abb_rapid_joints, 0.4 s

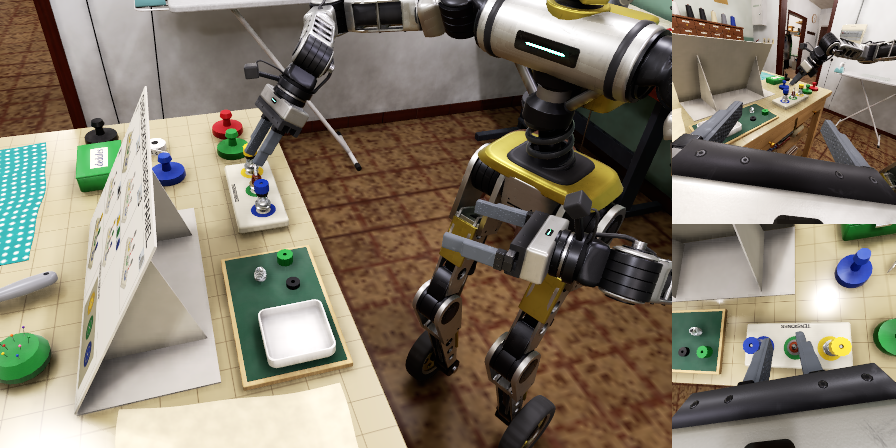R joints 60 67 -63 117 -132 76 63, 498 -320 113, 57 -13 -81, -23 -97 -1, 33. L joints 12 29 -1 111 -75 68 -64, 433 121 181, 27 -96 -7, -96 -25 -14, 110. Torso joints 448. Base. Camera 973 441 656, -52 -58 -63, -75 66 2
T_ROB_R: MoveAbsJ [59.9,67.3,-62.8,117.2,-131.6,76.2,62.7], vmax, fine, tool0;
T_ROB_R: g_MoveTo 33.0;
T_ROB_L: MoveAbsJ [11.8,29.3,-1.3,111.0,-74.9,67.9,-64.2], vmax, fine, tool0;
T_ROB_L: g_MoveTo 110.0;
Set_torso [448.2];
Set_base [0.0,0.0,0.0];

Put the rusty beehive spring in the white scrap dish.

T_ROB_R: MoveAbsJ [58.6,69.2,-62.8,117.6,-131.8,74.5,62.8], vmax, fine, tool0;
Set_base [-0.1,0.0,0.0];
